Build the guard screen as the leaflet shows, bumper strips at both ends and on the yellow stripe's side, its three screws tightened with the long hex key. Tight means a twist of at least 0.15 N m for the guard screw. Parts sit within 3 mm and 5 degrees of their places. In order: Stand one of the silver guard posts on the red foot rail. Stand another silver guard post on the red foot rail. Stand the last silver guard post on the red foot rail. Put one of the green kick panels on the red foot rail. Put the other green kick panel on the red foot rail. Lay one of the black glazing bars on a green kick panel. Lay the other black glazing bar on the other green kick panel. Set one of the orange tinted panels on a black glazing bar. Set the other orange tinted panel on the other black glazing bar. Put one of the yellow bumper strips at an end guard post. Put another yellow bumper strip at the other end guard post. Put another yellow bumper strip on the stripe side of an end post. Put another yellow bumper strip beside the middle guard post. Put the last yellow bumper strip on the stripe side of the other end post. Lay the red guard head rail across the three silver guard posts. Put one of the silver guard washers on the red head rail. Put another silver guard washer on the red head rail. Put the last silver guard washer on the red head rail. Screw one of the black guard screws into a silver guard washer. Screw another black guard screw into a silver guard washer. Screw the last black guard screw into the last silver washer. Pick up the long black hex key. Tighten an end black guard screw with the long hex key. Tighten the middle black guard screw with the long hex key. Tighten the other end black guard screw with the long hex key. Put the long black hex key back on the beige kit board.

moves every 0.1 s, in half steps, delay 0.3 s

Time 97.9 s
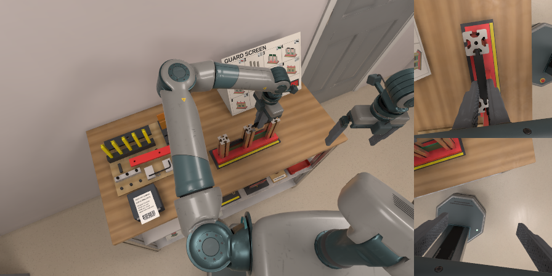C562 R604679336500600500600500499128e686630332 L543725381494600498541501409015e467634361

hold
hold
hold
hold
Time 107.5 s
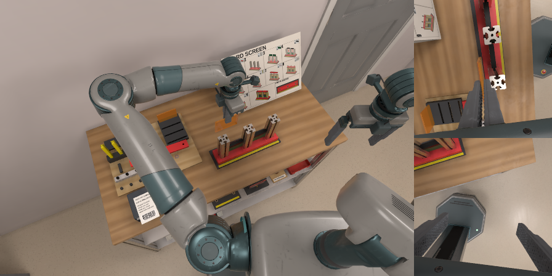C562 R604679336500600500600500499128e686630332 L511705374500600500541500409005e431625342

hold
hold
L498500498
hold
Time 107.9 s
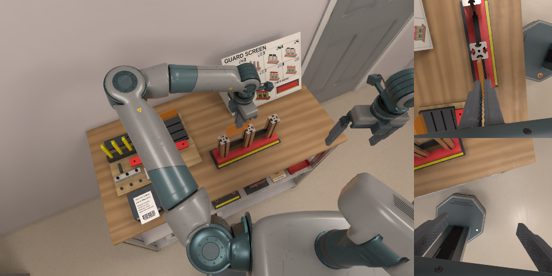C562 R604679336500600500600500499128e686630332 L520708370500600500541500409005e439624347

hold
L500498498
hold
L498498498
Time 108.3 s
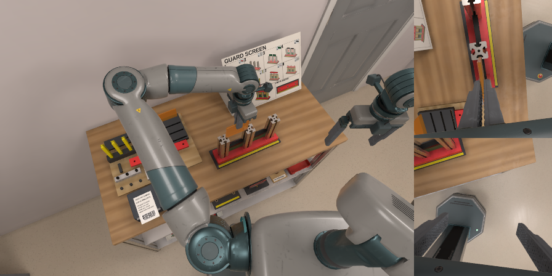C562 R604679336500600500600500499128e686630332 L519708370500600500541500409005e439624347

hold
L498498496
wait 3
L500504500
L502508502502500498500
